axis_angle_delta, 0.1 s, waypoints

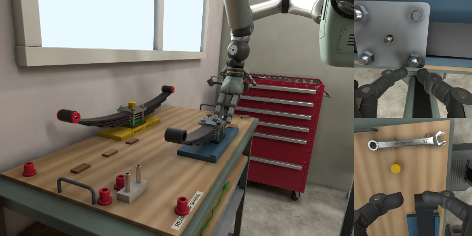R 453 -299 190, 0 -1 -100, -100 0 0, 23, tips 0 -21 128, 23 98 133, 0 20 131, -23 102 129. L 383 54 112, 3 7 -100, -4 -100 -7, 12, tips 0 14 144, 23 -87 141, 0 -15 146, -23 -87 140. Base. Camera 184 967 343, 39 -88 -26, -91 -42 5

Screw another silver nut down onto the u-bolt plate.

right position: 0.3 -0.1 -0.1; rotation: -0.13 0.77 -0.63 0.6; thumb: 0.0 -0.1 0.0; index: 0.0 0.4 -0.4; middle: 0.0 0.0 0.0; ring: 0.0 0.0 0.0
left position: 1.6 -0.1 0.1; rotation: 0.03 0.00 -1.00 26.2; gripper: 0.5; thumb: 0.0 0.0 0.0; index: 0.0 0.0 0.0; middle: 0.0 0.6 -0.2; ring: 0.0 0.0 0.0
base: 0.1 0.0 0.0
